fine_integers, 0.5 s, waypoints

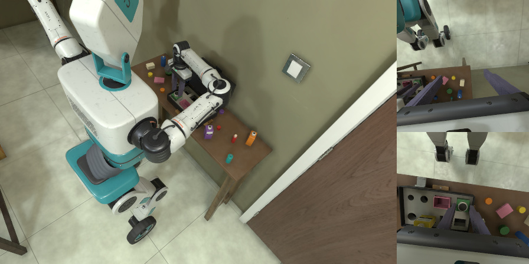R 432 71 76, -1 1 -100, 6 100 1, 42. L 341 389 262, 0 0 -100, 0 100 0, 128. Base. Camera -204 -559 980, 48 33 -81, 71 -69 14
43243,7096,7568,-890,-31308,-115,4158,34120,38928,26182,-29,31403,1,12800,0,0,0

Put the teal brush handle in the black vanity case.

43253,6989,9023,-896,-31303,-107,4458,34121,38928,26182,-30,31403,2,12800,0,-1,-1
